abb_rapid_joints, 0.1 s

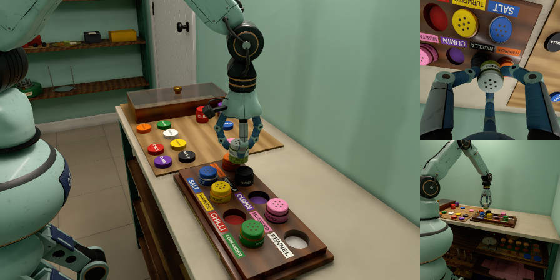R joints 22 32 98 4 43 -94, 471 -190 118, 1 0 -100, 35 94 0, 41, tips 0 -28 145, 25 14 145, -25 14 146. Torso joints 281. Base. Camera 136 -768 494, 36 81 -47, 91 -40 0
MoveAbsJ [21.5,31.7,98.1,4.4,42.9,-94.1], vmax, fine, tool0;
g_MoveTo 41.3;
Set_thumb [0.0,-27.6,145.3];
Set_index [25.5,14.4,145.4];
Set_middle [-25.4,14.2,145.6];
Set_torso [280.8];
Set_base [0.0,0.0,0.0];

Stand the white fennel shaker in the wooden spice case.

MoveAbsJ [26.8,34.6,92.8,4.8,45.6,-97.0], vmax, fine, tool0;
g_MoveTo 26.6;
Set_thumb [0.0,-9.0,137.6];
Set_index [1.1,0.8,133.0];
Set_middle [-1.1,0.5,133.2];
